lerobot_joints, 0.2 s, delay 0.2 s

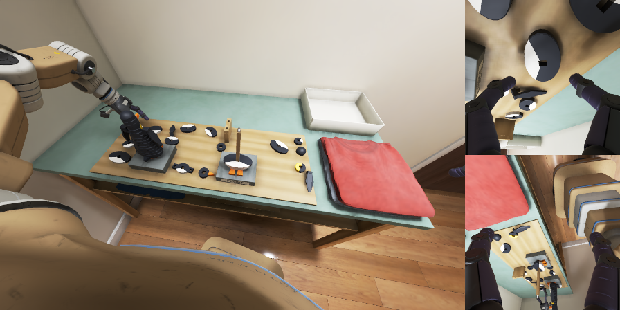R joints 146 59 -113 118 -84 40 -19, 322 -317 1041, 5 26 -97, -98 18 0, 126, tips 0 -74 146, 0 74 147. L joints 102 57 -128 43 -56 44 -49, 464 564 839, 27 -29 -92, 73 68 0, 73, tips 0 45 146, 0 -45 146. Torso joints 434. Base. Head 20 52. Camera 98 27 1296, 58 21 -79, 34 -94 0
{"right_j1.pos": 146.1, "right_j2.pos": 59.5, "right_j3.pos": -113.2, "right_j4.pos": 118.4, "right_j5.pos": -83.9, "right_j6.pos": 39.9, "right_j7.pos": -19.5, "right_grip.pos": 100, "right_thumb_x.pos": 0.0, "right_thumb_y.pos": -74.4, "right_thumb_z.pos": 146.1, "right_index_x.pos": 0.0, "right_index_y.pos": 73.6, "right_index_z.pos": 146.7, "left_j1.pos": 101.9, "left_j2.pos": 56.5, "left_j3.pos": -127.8, "left_j4.pos": 42.6, "left_j5.pos": -56.1, "left_j6.pos": 44.2, "left_j7.pos": -49.1, "left_grip.pos": 58, "left_thumb_x.pos": 0.0, "left_thumb_y.pos": 45.2, "left_thumb_z.pos": 145.6, "left_index_x.pos": 0.0, "left_index_y.pos": -44.6, "left_index_z.pos": 146.2, "t1.pos": 433.8, "forward.pos": 0.0, "left.pos": 0.0, "turn_left.pos": 0.0, "pan.pos": 20.1, "tilt.pos": 52.0}

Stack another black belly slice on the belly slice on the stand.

{"right_j1.pos": 146.1, "right_j2.pos": 59.5, "right_j3.pos": -113.2, "right_j4.pos": 118.4, "right_j5.pos": -83.9, "right_j6.pos": 39.9, "right_j7.pos": -19.5, "right_grip.pos": 100, "right_thumb_x.pos": 0.0, "right_thumb_y.pos": -74.4, "right_thumb_z.pos": 146.1, "right_index_x.pos": 0.0, "right_index_y.pos": 73.6, "right_index_z.pos": 146.8, "left_j1.pos": 98.7, "left_j2.pos": 55.6, "left_j3.pos": -127.5, "left_j4.pos": 40.5, "left_j5.pos": -53.9, "left_j6.pos": 45.5, "left_j7.pos": -48.1, "left_grip.pos": 58, "left_thumb_x.pos": 0.0, "left_thumb_y.pos": 45.0, "left_thumb_z.pos": 145.6, "left_index_x.pos": 0.0, "left_index_y.pos": -44.6, "left_index_z.pos": 146.2, "t1.pos": 433.7, "forward.pos": 0.0, "left.pos": 0.0, "turn_left.pos": 0.0, "pan.pos": 19.9, "tilt.pos": 52.0}
